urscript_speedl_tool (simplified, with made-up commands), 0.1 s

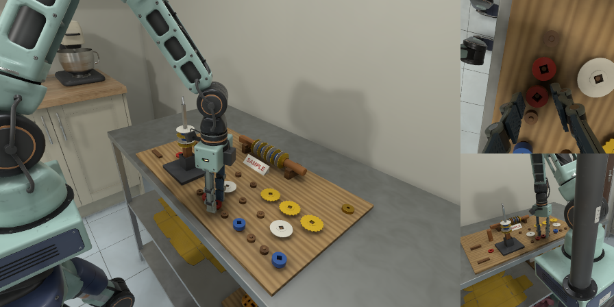R -36 467 554, 0 100 0, 39 0 92, 40. Base. Camera 510, 0 50 86, 100 -1 0

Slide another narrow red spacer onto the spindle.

speedl(in_tool([0.000, 0.000, 0.000, 0.00, 0.00, 0.00]), a=5)
rq_move(210)
set_base([0.000, 0.000, 0.00])
